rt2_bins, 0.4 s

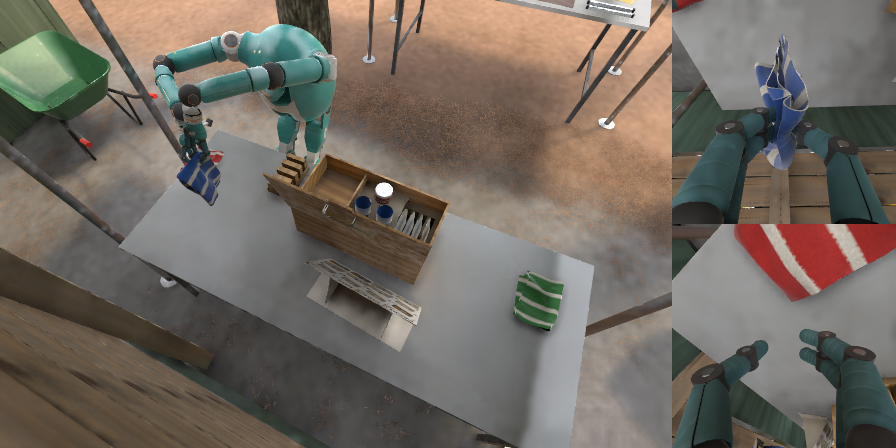R 573 -195 139, 35 18 -92, -87 43 -25, 34, tips 0 -26 145, 12 25 147, -12 25 146. L 693 19 394, 38 0 -93, 9 100 3, 1, tips 0 11 146, 12 -7 147, -12 -7 146. Base. Camera 1235 861 1382, -43 -23 -87, -42 91 -3

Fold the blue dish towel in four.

0 128 128 128 128 128 128 186 128 128 128 128 128 128 128 128 128 128 129 129 128 128 128 255 128 128 128 128 128 128 128 128 128 128 128 128
